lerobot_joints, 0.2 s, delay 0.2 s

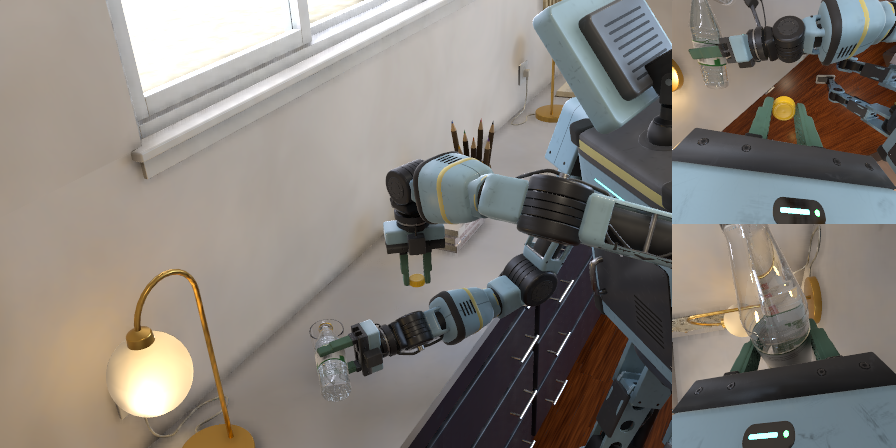R joints 31 4 -15 73 145 5 129, 661 -165 111, 98 17 -4, -3 -8 -100, 59. L joints 123 -14 -112 59 -57 79 147, 462 -124 306, 0 0 -100, -99 16 0, 30. Torso joints 504. Camera 777 1030 1079, -13 -87 -47, -97 20 -11
{"right_j1.pos": 30.5, "right_j2.pos": 3.9, "right_j3.pos": -15.2, "right_j4.pos": 73.3, "right_j5.pos": 145.2, "right_j6.pos": 5.1, "right_j7.pos": 129.2, "right_grip.pos": 53, "left_j1.pos": 123.1, "left_j2.pos": -14.2, "left_j3.pos": -112.1, "left_j4.pos": 58.9, "left_j5.pos": -57.0, "left_j6.pos": 79.5, "left_j7.pos": 146.7, "left_grip.pos": 27, "t1.pos": 503.8}

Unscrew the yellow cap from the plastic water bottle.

{"right_j1.pos": 30.3, "right_j2.pos": 3.7, "right_j3.pos": -15.0, "right_j4.pos": 73.4, "right_j5.pos": 145.0, "right_j6.pos": 5.0, "right_j7.pos": 129.2, "right_grip.pos": 48, "left_j1.pos": 123.1, "left_j2.pos": -14.2, "left_j3.pos": -112.1, "left_j4.pos": 59.0, "left_j5.pos": -57.0, "left_j6.pos": 79.4, "left_j7.pos": 146.8, "left_grip.pos": 15, "t1.pos": 504.0}
